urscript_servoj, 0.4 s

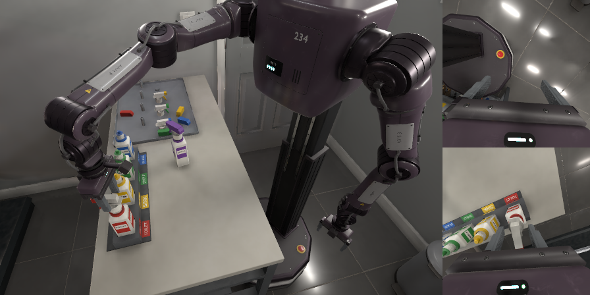R joints 88 5 -106 32 -78 13 161, 642 -133 1052, 0 1 -100, 67 75 1, 52. L joints -22 21 -59 34 8 -6 60, -59 281 568, -1 0 -100, 0 100 0, 110. Torso joints 903. Base. Camera 646 371 1625, -45 -56 -69, -78 63 0
servoj([1.5273, 0.0820, -1.8552, 0.5660, -1.3680, 0.2217, 2.8120]) # right
rq_move(135) # right
servoj([-0.3851, 0.3627, -1.0225, 0.6004, 0.1400, -0.0995, 1.0413]) # left
rq_move(0) # left
set_torso([0.903])
set_base([0.000, 0.000, 0.0000])

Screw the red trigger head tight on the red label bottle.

servoj([1.5382, 0.0856, -1.8609, 0.5772, -1.3726, 0.2295, 2.7706]) # right
servoj([-0.3843, 0.3617, -1.0226, 0.5985, 0.1399, -0.0986, 1.0413]) # left
set_base([0.000, 0.000, 0.0003])
